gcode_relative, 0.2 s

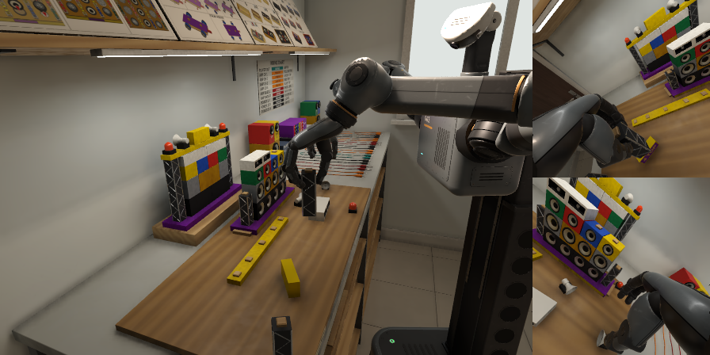R 426 -230 169, 0 0 -100, 95 -30 0, 63, tips 17 7 124, 27 86 125, 6 86 125, -16 86 121. L 508 291 268, 0 1 -100, -100 6 0, 25, tips 16 -26 123, 25 -67 124, 6 -68 125, -14 -62 121. Base. Camera 544 947 508, 8 -94 -34, -100 -6 -5

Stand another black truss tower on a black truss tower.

T1 G91 G1 X0.0 Y0.0 Z0.0 A0.0 B0.0 C0.0 S63.7
T2 G91 G1 X8.7 Y-54.5 Z6.0 A-0.1 B0.2 C-1.7 S9.9
